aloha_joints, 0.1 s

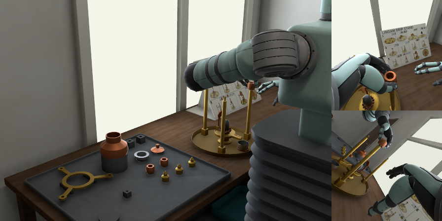R joints -2 29 26 87 133 -98 -52, 378 -370 152, 36 52 -78, 44 64 63, 81, tips 13 -9 103, 20 89 104, 5 89 105. L joints 70 8 -77 100 43 -85 150, 371 -217 249, 1 -63 -77, -100 -1 0, 24, tips 13 -19 105, 20 -56 105, 5 -57 105. Torso joints 346. Base. Camera -409 1063 698, 66 -66 -36, -71 -70 0
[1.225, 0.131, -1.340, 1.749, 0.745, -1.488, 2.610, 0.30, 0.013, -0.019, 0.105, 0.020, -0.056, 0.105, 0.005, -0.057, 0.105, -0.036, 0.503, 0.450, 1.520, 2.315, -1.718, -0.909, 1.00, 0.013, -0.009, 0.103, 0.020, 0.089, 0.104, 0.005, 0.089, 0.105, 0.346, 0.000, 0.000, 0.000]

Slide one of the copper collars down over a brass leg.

[1.225, 0.125, -1.347, 1.739, 0.745, -1.496, 2.604, 0.12, 0.015, -0.036, 0.100, 0.019, -0.046, 0.103, 0.005, -0.050, 0.102, -0.036, 0.503, 0.450, 1.520, 2.315, -1.718, -0.909, 1.00, 0.013, -0.010, 0.103, 0.020, 0.089, 0.104, 0.005, 0.089, 0.105, 0.346, 0.000, 0.000, 0.000]
